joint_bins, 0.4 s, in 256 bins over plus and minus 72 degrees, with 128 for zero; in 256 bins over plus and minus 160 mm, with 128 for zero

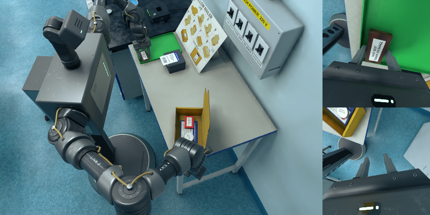R joints 114 40 -122 104 -63 17 -83, 527 -284 1091, 1 13 -99, 83 -55 -7, 40. L joints 86 104 -127 119 -46 -7 32, 206 530 899, 9 -19 -98, 91 42 0, 56. Torso joints 848. Base. Camera 484 -594 2121, -9 51 -86, 99 9 -5

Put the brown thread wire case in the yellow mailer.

128 128 128 128 128 128 128 94 128 128 128 128 128 128 128 106 128 128 128 128
